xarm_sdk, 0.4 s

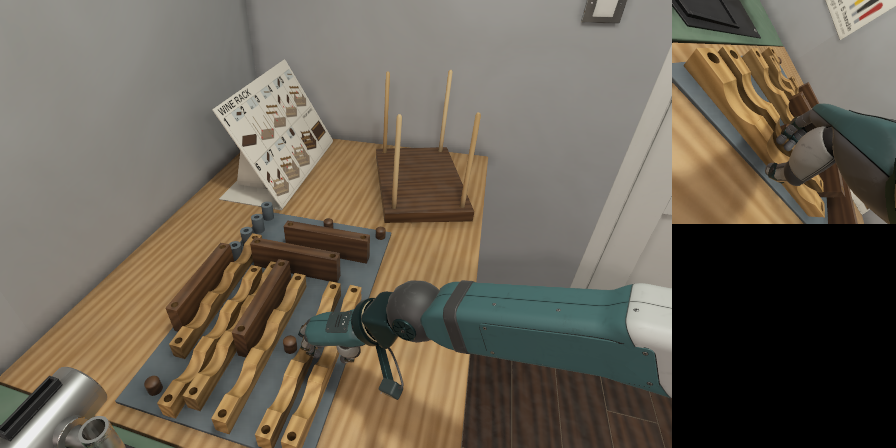R 343 756 804, 28 9 -96, 5 99 11, 33, tips 15 23 124, 21 70 125, 4 70 125. Base. Camera -78 622 1403, 77 21 -60, 24 -97 -3
arm.set_servo_cartesian([343.3, 756.0, 803.5, 173.7, 15.9, 175.6])
arm.set_gripper_position(288)
arm.move_thumb(15.0, 22.8, 124.2)
arm.move_index(21.4, 70.2, 125.1)
arm.move_middle(3.7, 70.4, 125.2)
base.move(0.0, 0.0, 0.0)

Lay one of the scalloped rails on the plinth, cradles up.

arm.set_servo_cartesian([342.2, 754.5, 788.8, 173.4, 15.3, 175.1])
arm.move_thumb(15.2, 23.1, 124.2)
arm.move_middle(3.7, 70.5, 125.2)
